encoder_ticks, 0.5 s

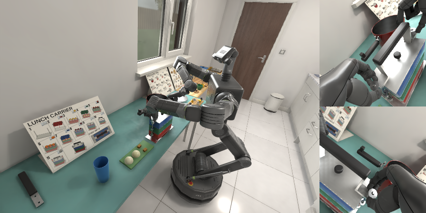R joints 112 4 -99 121 -113 95 -43, 370 65 192, 9 16 -98, 95 -30 4, 17, tips 12 31 124, 23 60 124, 6 66 125, -10 41 57, -22 41 52. L joints -54 120 50 97 137 -50 -41, 473 255 189, -13 -12 -98, -53 85 -4, 16, tips 19 -31 124, 23 -64 125, 5 -62 124, -10 -40 58, -22 -41 52. Torso joints 258. Base. Camera 363 1037 764, 8 -85 -51, -99 -14 9
3328,2099,916,3419,763,3123,1563,17,12,31,124,23,60,124,6,66,125,-10,41,57,-22,41,52,1432,3410,2622,3146,3612,1476,1579,16,19,-31,124,23,-64,125,5,-62,124,-10,-40,58,-22,-41,52,258,0,0,2048

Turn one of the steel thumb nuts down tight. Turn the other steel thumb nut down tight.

3328,2131,911,3442,738,3084,1506,18,12,30,124,24,62,124,6,67,125,-9,42,56,-21,41,52,1469,3401,2585,3188,3568,1529,1673,18,19,-30,124,24,-65,125,6,-63,124,-10,-40,58,-22,-41,52,258,0,0,2048
